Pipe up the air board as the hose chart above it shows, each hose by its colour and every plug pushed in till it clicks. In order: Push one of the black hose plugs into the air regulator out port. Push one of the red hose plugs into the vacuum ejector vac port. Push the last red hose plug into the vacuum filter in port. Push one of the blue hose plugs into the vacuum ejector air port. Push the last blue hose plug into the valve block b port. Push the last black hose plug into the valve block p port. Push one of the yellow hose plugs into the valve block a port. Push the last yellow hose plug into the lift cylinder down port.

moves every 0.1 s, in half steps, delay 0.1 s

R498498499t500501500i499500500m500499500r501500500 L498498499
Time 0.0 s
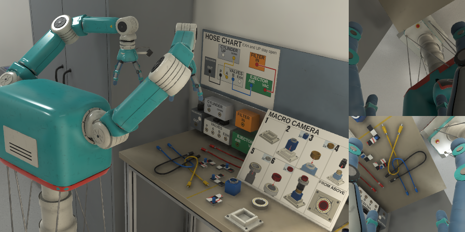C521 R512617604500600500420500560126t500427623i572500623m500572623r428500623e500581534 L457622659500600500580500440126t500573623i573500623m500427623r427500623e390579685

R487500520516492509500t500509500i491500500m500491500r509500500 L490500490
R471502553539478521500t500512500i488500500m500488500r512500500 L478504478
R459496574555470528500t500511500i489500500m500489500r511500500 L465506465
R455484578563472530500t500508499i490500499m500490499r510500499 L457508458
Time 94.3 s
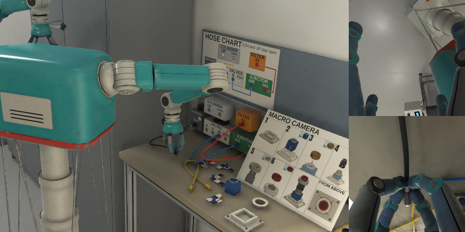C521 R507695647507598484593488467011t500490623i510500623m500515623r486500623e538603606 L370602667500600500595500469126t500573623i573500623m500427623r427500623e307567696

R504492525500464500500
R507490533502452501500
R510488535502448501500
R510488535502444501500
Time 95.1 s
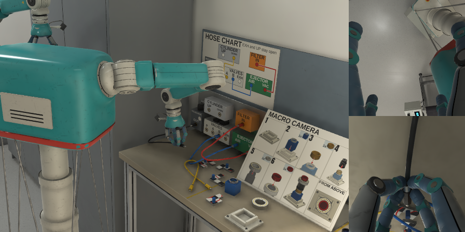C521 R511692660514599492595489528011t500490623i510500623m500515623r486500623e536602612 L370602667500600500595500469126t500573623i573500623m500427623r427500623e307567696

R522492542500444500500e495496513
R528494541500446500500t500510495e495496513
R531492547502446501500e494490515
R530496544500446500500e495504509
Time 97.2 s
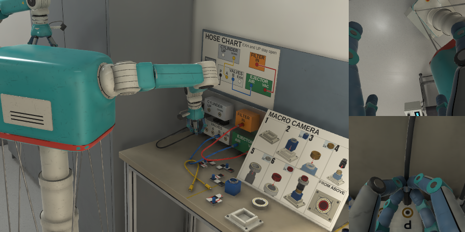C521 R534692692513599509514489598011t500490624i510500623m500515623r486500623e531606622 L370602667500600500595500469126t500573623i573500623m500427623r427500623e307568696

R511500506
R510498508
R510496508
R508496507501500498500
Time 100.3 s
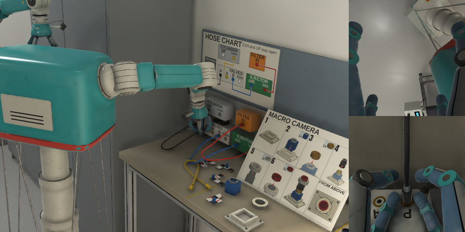C521 R539692695516598513513485598032t500477623i523500623m500522623r478500623e530607624 L370602667500600500595500469126t500573623i573500623m500427623r427500623e307567696

R484460484500496500500
R478452465502480501500
R473456449501460503500e529456447
R474466440500446504500
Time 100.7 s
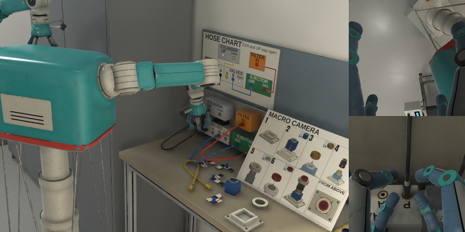C521 R536685692516598514507485599034t500476623i523500623m500524623r476500623e533602619 L370602668500600500595500469126t500573623i573500623m500427623r427500623e307567696

R478480437500440504500
R479486438500438504500
R479488438500436504500
R481488439500434504500
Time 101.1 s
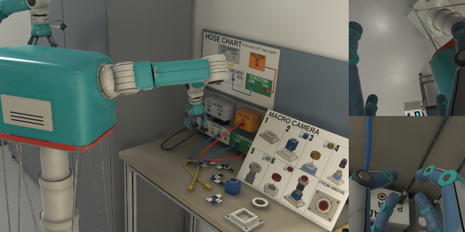C521 R531680679506598519466484593034t500476623i523500623m500524623r476500623e539595606 L370602667500600500595500469126t500573623i573500623m500427623r427500623e307568696

R481488439499436506500
R478488440497436505500
R480486441498436504500
R480488441498436504500
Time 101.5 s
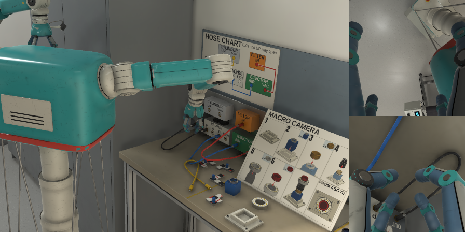C521 R526678667494598518427483567034t500476623i523500623m500524623r476500623e541592594 L370602667500600500595500469126t500573623i573500623m500427623r427500623e307568696

R481488439498436504500e500478468
R478488440496434503500e500478468
R480486441496434503500
R480488441495436504500
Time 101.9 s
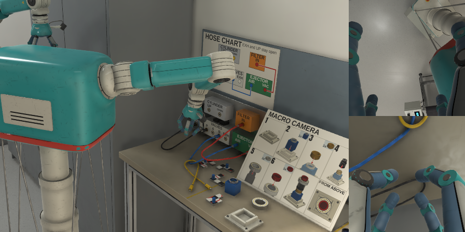C521 R521676654485598511405483526034t500476623i523500623m500524623r476500623e541588586 L370601667500600500595500469126t500573623i573500623m500427623r427500623e307567696

R483490440496436503500
R486496442497436501500
R491502442497436501500
R495510443495436502500
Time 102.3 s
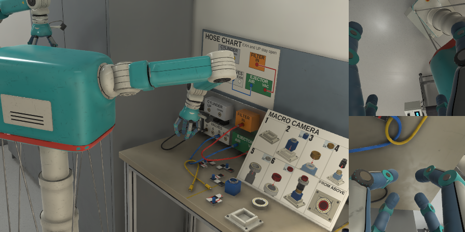C521 R518675641481598500404482480034t500476623i523500623m500524623r476500623e541586580 L370602667500600500595500469126t500573623i573500623m500427623r427500623e307567696

R501514444496436500500
R505520446497436501500
R506524444497436501500
R509524443496436498500
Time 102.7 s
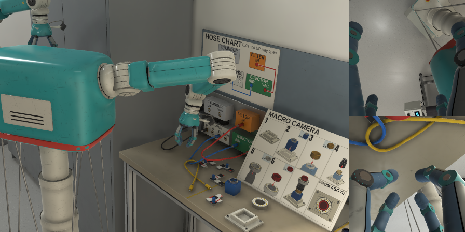C521 R518678629484598489424480438034t500476623i523500623m500524623r476500623e540586576 L370602667500600500595500469126t500573623i573500623m500427623r427500623e307567696

R509524443497436496500
R508524445498436499500
R508526445498436499500
R508526445499436497500
